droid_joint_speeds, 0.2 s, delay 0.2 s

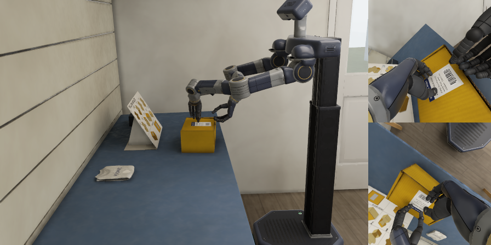R joints 17 73 -101 107 -144 95 97, 477 -63 182, 94 -13 -31, -31 -5 -95, 18, tips 15 31 124, 21 63 125, 4 64 125, -13 64 122, -28 66 109. L joints 4 78 -86 43 112 -64 -63, 572 -72 161, 0 0 -100, 5 100 0, 36, tips 15 -21 125, 21 -72 126, 4 -72 126, -13 -73 122, -28 -75 110. Torso joints 638. Base. Camera 591 1900 728, 3 -96 -29, -100 -2 -4

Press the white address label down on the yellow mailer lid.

[0.00, 0.00, 0.00, 0.00, 0.00, -0.01, 0.00, 0.81, 0.000, 0.000, 0.000, 0.000, 0.000, 0.000, 0.000, 0.000, 0.000, 0.000, 0.000, 0.000, 0.000, 0.000, 0.000, 0.02, 0.01, -0.05, 0.05, 0.03, 0.04, 0.02, 0.62, 0.000, 0.000, 0.000, 0.000, 0.000, 0.000, 0.000, 0.000, 0.000, 0.000, 0.000, 0.000, 0.000, 0.000, 0.000, 0.000, 0.000, 0.000, 0.00]
